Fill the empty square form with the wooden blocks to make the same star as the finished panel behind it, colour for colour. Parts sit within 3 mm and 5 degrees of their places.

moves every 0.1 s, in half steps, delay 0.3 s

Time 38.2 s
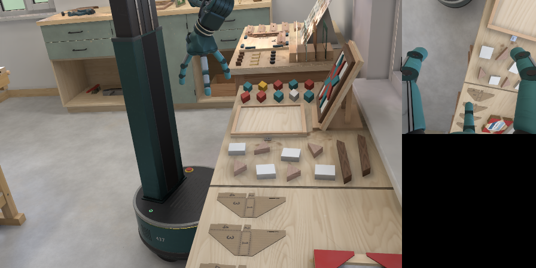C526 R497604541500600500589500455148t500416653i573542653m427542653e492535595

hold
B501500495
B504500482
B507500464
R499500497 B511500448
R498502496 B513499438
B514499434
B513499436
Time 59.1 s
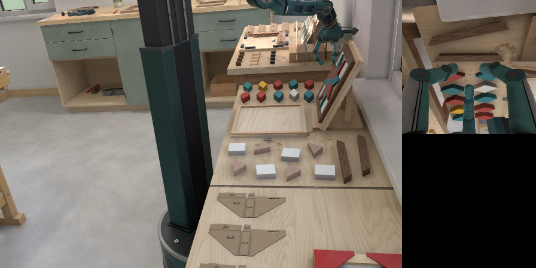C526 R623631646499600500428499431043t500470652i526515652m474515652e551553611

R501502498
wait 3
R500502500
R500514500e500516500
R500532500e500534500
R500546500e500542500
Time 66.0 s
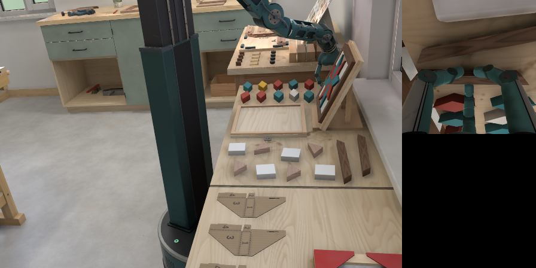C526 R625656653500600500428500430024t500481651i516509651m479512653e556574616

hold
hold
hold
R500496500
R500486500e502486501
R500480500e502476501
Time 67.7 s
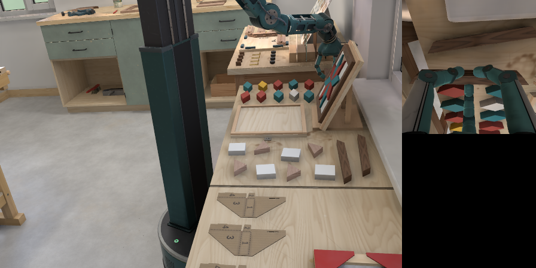C526 R625647652501600501435501424024t500481651i515509651m479512653e554573613

R485486476502424485500
R485484476500424481500
R480484475497426479500
R479482477495426475500
R478480479491428473500
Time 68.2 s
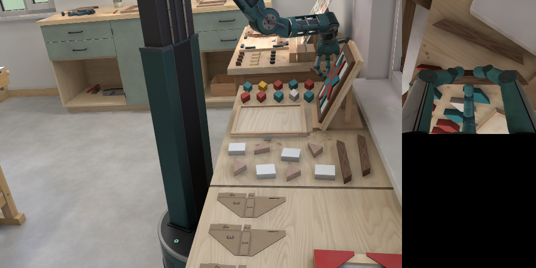C526 R621643646510599507493508401024t500481651i515509651m479512653e552576606

R475478477488428471500
R474478478484430469500
R471478479482432469500
R468482480477434469500
R465486480474436467500
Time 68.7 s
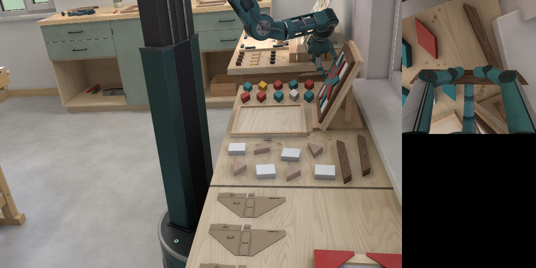C526 R616638639529595512559493419024t500481651i515509651m479512653e544580603

R462492481471436467500
R460498481467436470500
R455504481463438472500
R451510480460438477500
R449514479459438483500
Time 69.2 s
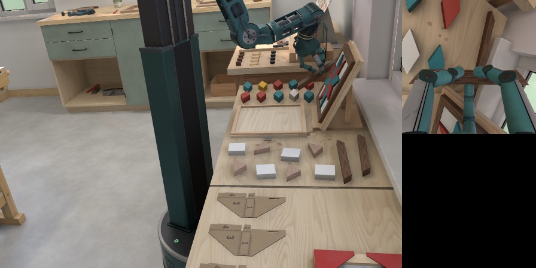C526 R607634634548586515586457473024t500481651i515509651m479512653e530586602

R447518478455438488500
R446524477456436495500
R446528477456436502500
R446526477458436506500
R446524477459436509500
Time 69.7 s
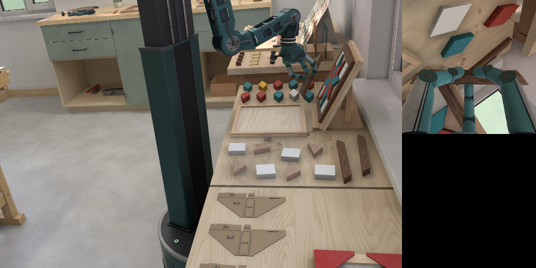C526 R593637628554583514572446543024t500481651i515509651m479512653e515589599

R447522475463434514500
R447518475465432518500
R450512475469432518500
R451508476472430518500
R450504475475428520500
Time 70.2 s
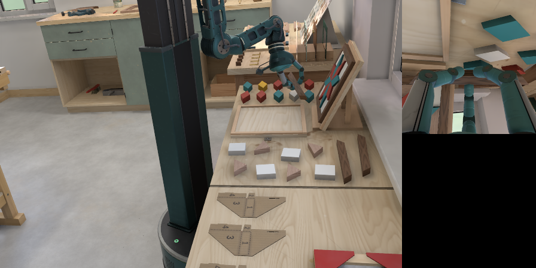C526 R578644621538592510531477592024t500481651i515509651m479512653e506589594

R451502473480428520500
R452504474484426518500
R454506475488428516500
R462508478491436513500
R469510482495448511500
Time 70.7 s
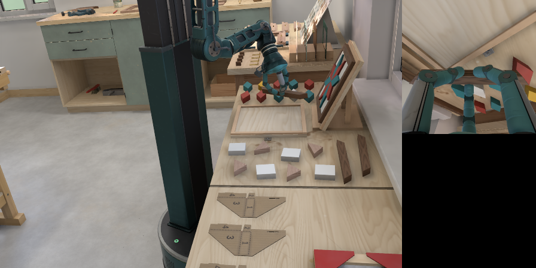C526 R564646614515599506467499594024t500481651i515509651m479512653e496588586

R477510488497462508500
R484508492498476503500
R493506496499488502500
R498502499
hold
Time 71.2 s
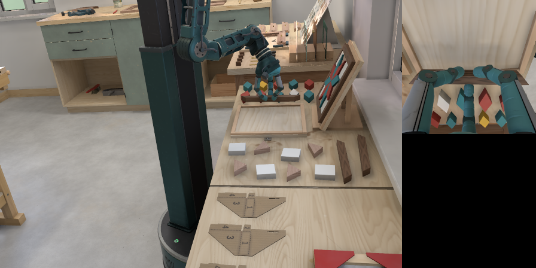C526 R554648610502600504426499567024t500481651i515509651m479512653e487586580

hold
R510502499502500501500
R518504497503498502500
R515506498
R506510499501500498500
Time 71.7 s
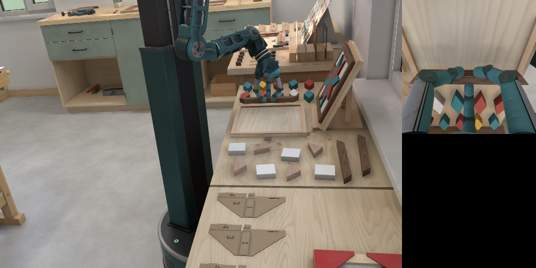C526 R555649609501600504424498564024t500481651i515509651m479512653e487586580

R500514500
R497516498499500497500
R498514499499500494500
R497512501499500494500
R492508505
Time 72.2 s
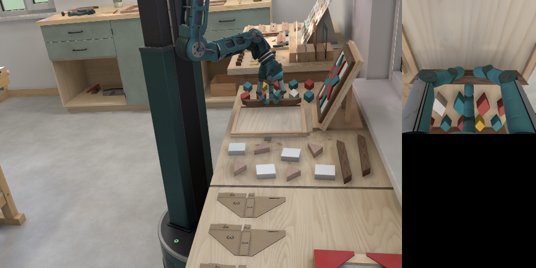C526 R556652609502600505423498564024t500481651i515509651m479512653e487586582

R488504507500502500500
R492506505501502503500
R499508502501502506500
R502508501501498506500
R503506502501496506500
